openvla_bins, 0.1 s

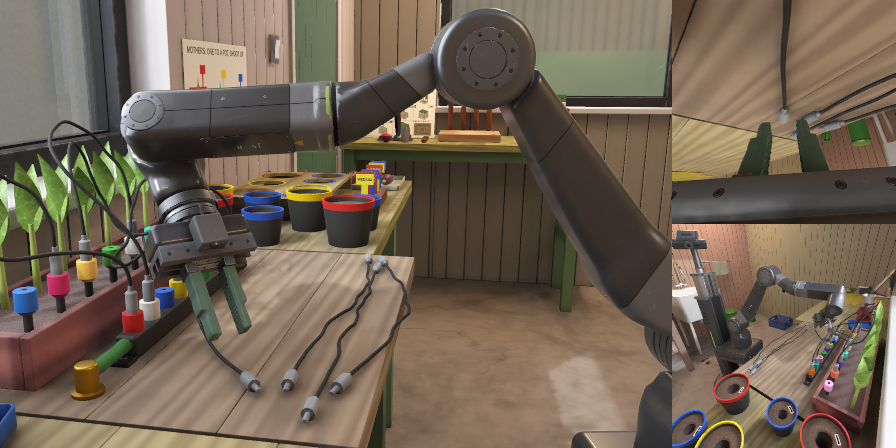R -117 107 711, 37 85 -37, 83 -13 55, 24. Base. Camera 314, 0 -98 -22

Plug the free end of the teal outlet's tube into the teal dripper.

128 129 128 127 128 128 56 128 128 128
